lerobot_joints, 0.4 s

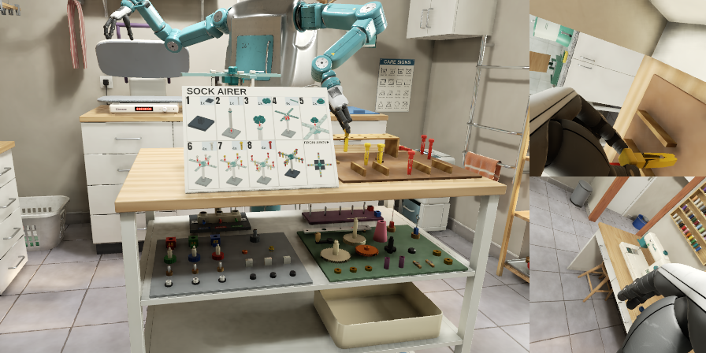R joints 21 68 26 97 70 -100 -3, 389 -551 1311, 0 0 -100, 100 0 0, 96, tips 15 -12 123, 21 106 124, 4 106 125. L joints 81 76 -118 99 33 -69 85, 360 573 1013, -28 31 -91, -74 -68 0, 6, tips 15 -31 124, 16 -61 125, 6 -44 64. Torso joints 498. Base. Camera 1560 1115 1208, -78 -56 -27, -59 81 2
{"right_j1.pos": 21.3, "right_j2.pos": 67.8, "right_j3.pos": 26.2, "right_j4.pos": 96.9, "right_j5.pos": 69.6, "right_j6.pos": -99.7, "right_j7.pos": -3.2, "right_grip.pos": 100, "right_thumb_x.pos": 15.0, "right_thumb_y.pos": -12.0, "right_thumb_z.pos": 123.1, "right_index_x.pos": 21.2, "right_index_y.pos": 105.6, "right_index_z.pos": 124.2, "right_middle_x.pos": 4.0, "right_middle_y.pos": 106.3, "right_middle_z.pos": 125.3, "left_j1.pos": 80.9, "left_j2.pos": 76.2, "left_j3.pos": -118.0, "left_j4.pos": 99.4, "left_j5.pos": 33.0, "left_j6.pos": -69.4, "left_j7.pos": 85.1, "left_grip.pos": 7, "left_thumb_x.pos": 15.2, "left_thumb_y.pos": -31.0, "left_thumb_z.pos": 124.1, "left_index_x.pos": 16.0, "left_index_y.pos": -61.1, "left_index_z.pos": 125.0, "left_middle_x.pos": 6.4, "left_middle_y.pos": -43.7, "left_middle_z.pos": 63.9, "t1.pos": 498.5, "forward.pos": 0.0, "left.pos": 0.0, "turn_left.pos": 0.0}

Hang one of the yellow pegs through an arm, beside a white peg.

{"right_j1.pos": 21.3, "right_j2.pos": 67.8, "right_j3.pos": 26.1, "right_j4.pos": 96.9, "right_j5.pos": 69.6, "right_j6.pos": -99.7, "right_j7.pos": -3.2, "right_grip.pos": 100, "right_thumb_x.pos": 15.0, "right_thumb_y.pos": -12.0, "right_thumb_z.pos": 123.1, "right_index_x.pos": 21.2, "right_index_y.pos": 105.6, "right_index_z.pos": 124.3, "right_middle_x.pos": 4.0, "right_middle_y.pos": 106.3, "right_middle_z.pos": 125.3, "left_j1.pos": 89.9, "left_j2.pos": 83.2, "left_j3.pos": -111.2, "left_j4.pos": 112.4, "left_j5.pos": 33.8, "left_j6.pos": -66.4, "left_j7.pos": 58.2, "left_grip.pos": 0, "left_thumb_x.pos": 16.1, "left_thumb_y.pos": -41.5, "left_thumb_z.pos": 121.3, "left_index_x.pos": 17.2, "left_index_y.pos": -52.2, "left_index_z.pos": 122.2, "left_middle_x.pos": 6.4, "left_middle_y.pos": -44.7, "left_middle_z.pos": 62.2, "t1.pos": 498.5, "forward.pos": 0.0, "left.pos": 0.0, "turn_left.pos": 0.0}
